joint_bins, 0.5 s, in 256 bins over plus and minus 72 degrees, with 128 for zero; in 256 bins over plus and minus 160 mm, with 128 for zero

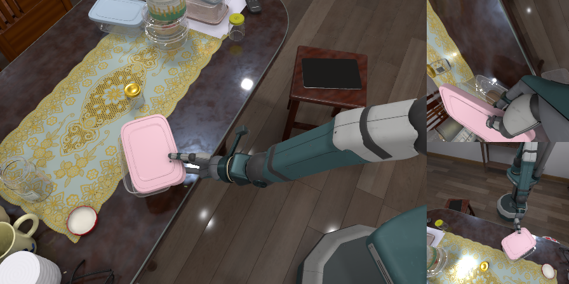R joints -58 38 107 -28 171, 438 586 94, 44 88 18, 20 10 -97, 0, tips 15 38 124, 21 50 125, 2 50 123. Torso joints 465. Camera 19 569 840, 50 -11 -86, -27 -96 -4

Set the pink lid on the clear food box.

129 136 130 108 129 0 128 128 128 128 128 128 128 128 128 128
